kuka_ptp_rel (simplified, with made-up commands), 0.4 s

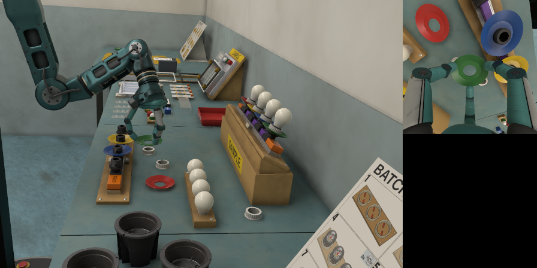R joints -16 7 117 -37 -103 -129, 423 32 897, 0 0 -100, -64 77 1, 62, tips 0 -38 152, 34 20 152, -35 20 152. Torso joints 711. Base. Camera 598 -1069 1318, -2 94 -34, 100 5 7

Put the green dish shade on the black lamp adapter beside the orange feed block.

PTP_REL {A1 18.06, A2 -7.48, A3 13.12, A4 8.11, A5 3.08, A6 -15.36}
GRIP(47.0)
